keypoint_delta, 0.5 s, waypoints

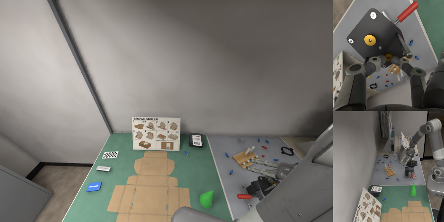R 574 659 229, 7 99 15, -71 -6 70, 12, tips 0 -19 175, 30 124 157, 0 16 177, -30 125 157. Base. Camera 902, 0 62 79, 100 0 0

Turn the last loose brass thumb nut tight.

R510501510457503485506504480t500506498i500494505m500493498r500488509 B500500500
